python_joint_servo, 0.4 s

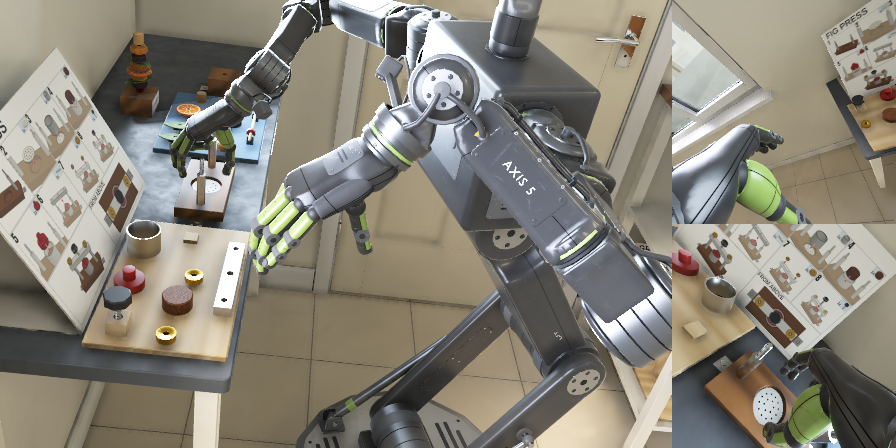R joints 81 68 -97 128 -138 67 -105, 438 -256 59, 0 0 -100, 100 -6 0, 66, tips 15 9 124, 24 89 125, 6 91 125, -10 40 66, -22 39 59. L joints 100 79 -61 116 87 -94 36, 406 358 325, 0 0 -100, -100 0 0, 96, tips 15 12 123, 21 -106 124, 4 -106 125, -13 -107 122, -28 -104 102. Torso joints 433. Base. Camera 613 987 806, -28 -78 -56, -96 26 13
right.servo_j([1.417, 1.190, -1.691, 2.231, -2.413, 1.166, -1.836])
right.gripper.move(0.066)
right.move_thumb(0.015, 0.009, 0.124)
right.move_index(0.024, 0.089, 0.125)
right.move_middle(0.006, 0.091, 0.125)
right.move_ring(-0.010, 0.040, 0.066)
right.move_little(-0.022, 0.039, 0.059)
left.servo_j([1.739, 1.382, -1.057, 2.029, 1.513, -1.643, 0.625])
left.gripper.move(0.096)
left.move_thumb(0.015, 0.012, 0.123)
left.move_index(0.021, -0.106, 0.124)
left.move_middle(0.004, -0.106, 0.125)
left.move_ring(-0.013, -0.107, 0.122)
left.move_little(-0.028, -0.104, 0.102)
torso.move(0.433)
base.move(0.000, 0.000, 0.000)

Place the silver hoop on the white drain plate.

right.servo_j([1.532, 0.946, -1.659, 2.199, -2.299, 1.359, -1.732])
right.gripper.move(0.068)
right.move_thumb(0.015, 0.005, 0.124)
right.move_index(0.023, 0.088, 0.125)
right.move_middle(0.006, 0.088, 0.125)
right.move_little(-0.022, 0.039, 0.060)
left.servo_j([1.740, 1.379, -1.056, 2.026, 1.513, -1.646, 0.625])
torso.move(0.432)
